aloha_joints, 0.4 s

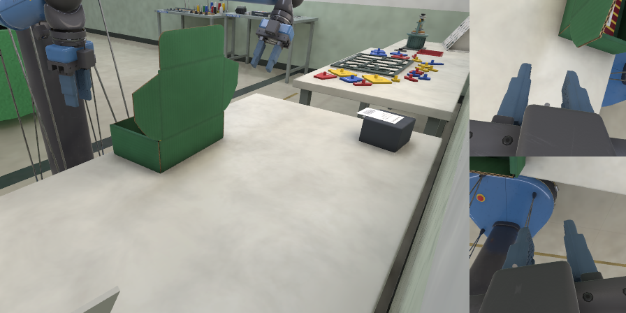R joints 0 -7 111 1 -108 -19, 373 -214 157, -7 1 -100, 32 -95 -3, 36. L joints 13 38 50 33 -98 -93, 615 214 202, -6 -56 -83, -99 -10 14, 37. Torso joints 817. Base. Camera 1082 -634 408, -48 74 -47, 83 56 4
[0.223, 0.655, 0.867, 0.572, -1.715, -1.626, 0.40, 0.002, -0.116, 1.934, 0.012, -1.892, -0.327, 0.38, 0.817, 0.000, 0.000, 0.000]

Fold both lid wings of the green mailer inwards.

[0.223, 0.659, 0.859, 0.570, -1.713, -1.628, 0.40, 0.002, -0.114, 1.932, 0.013, -1.893, -0.327, 0.38, 0.817, -0.010, -0.004, 0.017]
